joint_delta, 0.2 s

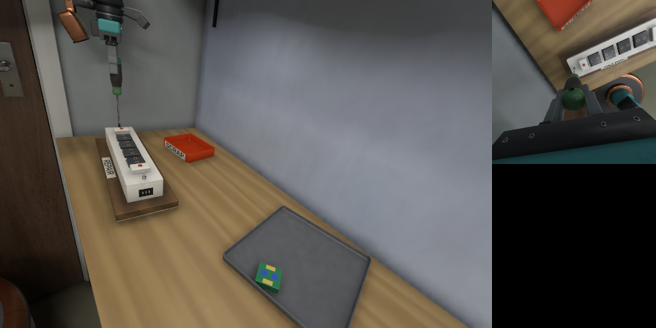R joints -38 -1 89 0 91 -143, 525 363 266, 0 0 -100, 2 -100 0, 33. Camera 584 -435 389, 43 78 -45, 90 -39 19

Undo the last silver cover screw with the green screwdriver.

R501502492503511614468
